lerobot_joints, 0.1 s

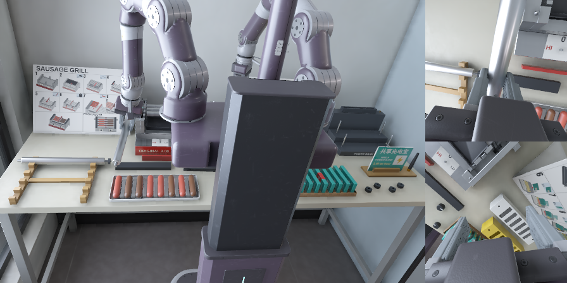R joints -15 32 19 90 0 38 -44, 475 -75 1100, 1 0 -100, 87 -50 1, 94. L joints 34 29 40 110 1 -15 -40, 344 385 986, 23 16 -96, -5 -98 -18, 27. Torso joints 884. Base. Camera -726 242 1610, 83 -16 -53, -12 -99 10
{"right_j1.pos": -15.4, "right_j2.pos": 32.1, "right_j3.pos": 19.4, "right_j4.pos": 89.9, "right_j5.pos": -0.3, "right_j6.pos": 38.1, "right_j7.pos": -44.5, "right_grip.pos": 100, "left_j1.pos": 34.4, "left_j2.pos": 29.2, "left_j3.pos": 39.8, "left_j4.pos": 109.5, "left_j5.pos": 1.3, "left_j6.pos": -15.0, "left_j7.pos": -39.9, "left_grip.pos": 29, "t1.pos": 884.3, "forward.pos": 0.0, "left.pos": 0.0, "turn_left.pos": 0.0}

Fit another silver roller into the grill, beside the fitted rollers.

{"right_j1.pos": -15.4, "right_j2.pos": 32.0, "right_j3.pos": 19.5, "right_j4.pos": 89.9, "right_j5.pos": -0.3, "right_j6.pos": 38.1, "right_j7.pos": -44.5, "right_grip.pos": 100, "left_j1.pos": 28.4, "left_j2.pos": 27.7, "left_j3.pos": 39.9, "left_j4.pos": 110.5, "left_j5.pos": 2.8, "left_j6.pos": -15.9, "left_j7.pos": -45.1, "left_grip.pos": 0, "t1.pos": 884.3, "forward.pos": 0.1, "left.pos": -0.1, "turn_left.pos": 0.0}
